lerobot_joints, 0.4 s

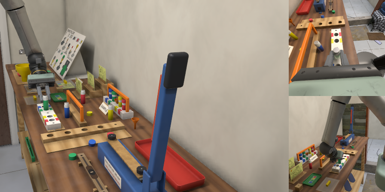R joints -34 38 -5 123 -47 59 -21, 401 32 76, 0 -77 -64, -100 0 0, 21. Torso joints 483. Base. Camera 191 -1245 537, 45 83 -33, 88 -47 5
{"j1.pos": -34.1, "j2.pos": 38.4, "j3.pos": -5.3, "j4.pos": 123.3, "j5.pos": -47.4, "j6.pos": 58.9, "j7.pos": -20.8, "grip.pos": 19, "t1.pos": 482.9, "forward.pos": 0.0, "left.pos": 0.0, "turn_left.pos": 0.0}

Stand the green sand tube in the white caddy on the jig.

{"j1.pos": -34.3, "j2.pos": 41.5, "j3.pos": -5.5, "j4.pos": 122.7, "j5.pos": -48.2, "j6.pos": 57.0, "j7.pos": -18.7, "grip.pos": 13, "t1.pos": 482.9, "forward.pos": 0.1, "left.pos": 0.0, "turn_left.pos": 0.0}
